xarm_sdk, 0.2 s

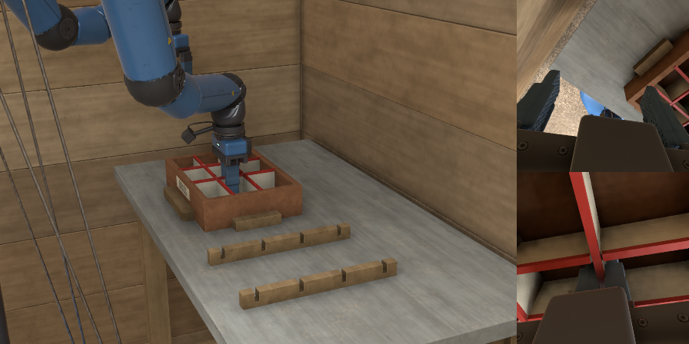R 486 -85 36, 0 0 -100, -50 -87 0, 10. L 604 199 216, 0 0 -100, 0 -100 0, 94. Base. Camera -614 -1040 601, 74 59 -34, 62 -79 -2
right.set_servo_cartesian([486.5, -84.7, 35.7, -179.8, 0.0, -29.8])
right.set_gripper_position(86)
left.set_servo_cartesian([603.6, 199.5, 216.3, -180.0, 0.0, -0.1])
left.set_gripper_position(850)
base.move(0.0, 0.0, 0.0)

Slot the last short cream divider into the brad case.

right.set_servo_cartesian([485.7, -84.7, 34.4, -179.8, 0.0, -29.7])
right.set_gripper_position(222)
left.set_servo_cartesian([603.9, 199.3, 216.3, -180.0, 0.0, -0.1])
base.move(0.1, 0.0, 0.0)
